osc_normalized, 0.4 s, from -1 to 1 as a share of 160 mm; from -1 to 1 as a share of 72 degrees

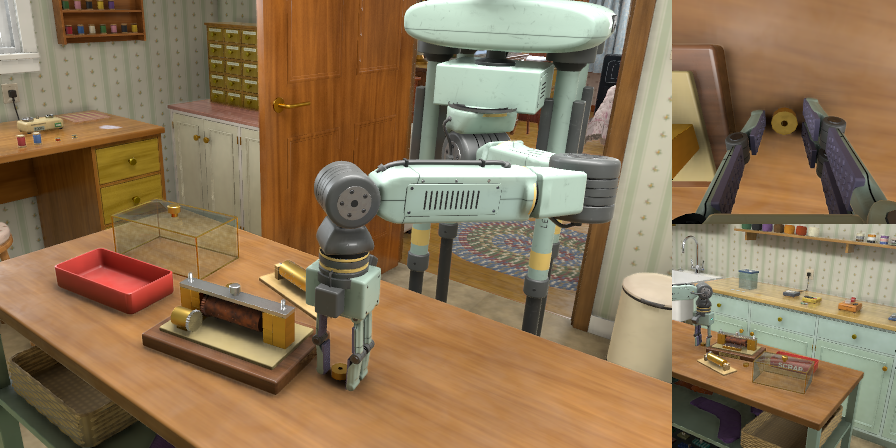R 775 -33 859, 0 0 -100, 3 100 0, 38. Base. Camera 1394 254 1331, -84 -41 -36, -44 90 2

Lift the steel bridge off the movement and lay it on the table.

[0.000, 0.000, 0.137, 0.004, -0.006, 0.000, 0.50, 0.000, 0.000, 0.000]
